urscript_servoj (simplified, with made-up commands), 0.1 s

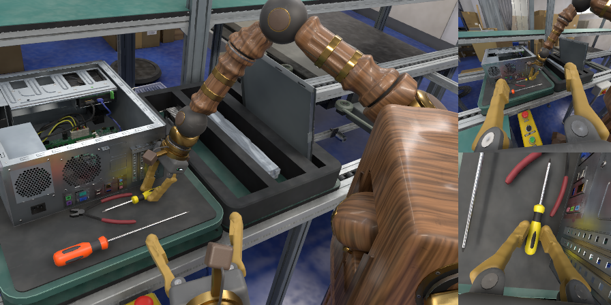R joints 119 16 8 94 37 -8 83, 556 -233 81, 35 26 -90, 73 -68 8, 20. L joints 141 69 25 140 73 -19 28, 377 117 354, 40 -92 -7, -88 -40 26, 100. Torso joints 376. Camera 316 506 788, 7 -80 -59, -97 -19 13
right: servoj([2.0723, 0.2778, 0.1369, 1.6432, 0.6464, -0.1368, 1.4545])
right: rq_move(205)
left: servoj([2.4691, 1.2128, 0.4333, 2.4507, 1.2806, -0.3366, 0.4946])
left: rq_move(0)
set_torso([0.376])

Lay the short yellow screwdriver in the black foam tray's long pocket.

right: rq_move(254)
